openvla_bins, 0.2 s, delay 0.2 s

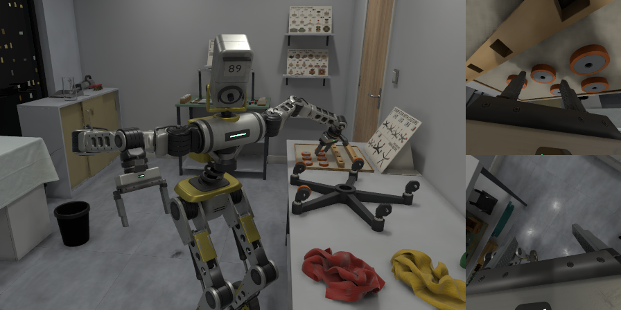R -229 162 961, 23 97 0, -79 19 -58, 110. L 492 -21 2006, -31 70 65, -79 18 -58, 68. Base. Camera 634, 0 -95 -31

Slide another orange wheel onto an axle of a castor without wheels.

128 128 128 128 128 128 255 127 130 130 128 128 128 70 128 128 128
